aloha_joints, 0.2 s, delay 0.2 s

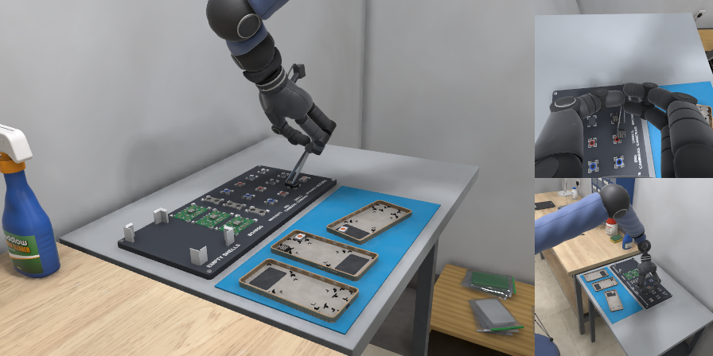R joints 116 5 -147 86 -75 19 -26, 849 -261 96, -2 -59 -81, -100 -2 3, 0, tips 0 -11 159, 15 8 160, -15 10 160. Torso joints 690. Base. Camera 231 508 407, 65 -67 -36, -73 -69 -4
[2.033, 0.092, -2.562, 1.507, -1.313, 0.339, -0.456, 0.00, 0.000, -0.011, 0.159, 0.015, 0.008, 0.160, -0.015, 0.010, 0.160, 0.690, 0.000, 0.000, 0.000]

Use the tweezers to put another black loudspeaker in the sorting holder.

[1.982, 0.105, -2.562, 1.369, -1.281, 0.243, -0.673, 0.00, 0.000, -0.004, 0.155, 0.015, 0.004, 0.157, -0.015, 0.005, 0.157, 0.690, 0.000, 0.000, 0.000]
